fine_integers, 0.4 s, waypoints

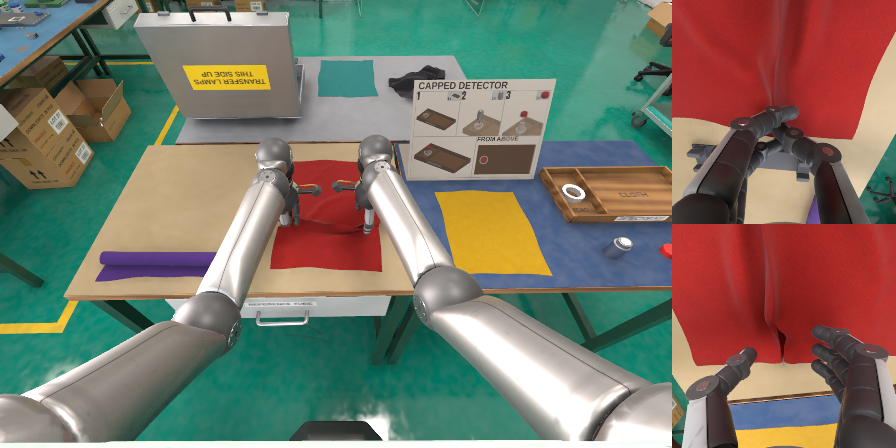R 684 -87 849, 3 1 -100, 100 -2 3, 64, tips 0 -41 145, 23 40 146, 0 40 147, -23 40 146. L 666 129 861, 6 0 -100, -100 2 -6, 0, tips 0 -3 141, 23 6 143, 0 -19 147, -23 -7 144. Base. Head 0 52. Camera 132 0 1523, 62 0 -79, 0 -100 0
68421,-8679,84867,22296,21939,349,6399,0,-4135,14512,2303,3989,14640,0,4034,14650,-2303,4017,14623,66616,12875,86089,-21727,22100,-634,0,0,-348,14147,2303,603,14309,0,-1912,14705,-2303,-672,14406,0,0,0,-24,9007

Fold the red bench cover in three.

68326,-8687,83972,22221,21848,545,6486,0,-4186,14514,2303,4029,14643,0,4074,14652,-2303,4057,14625,66644,12873,86064,-21747,22147,-563,0,0,-745,13888,2303,524,14402,0,-1031,14425,-2303,-643,14404,-4,-28,-2,-30,9006
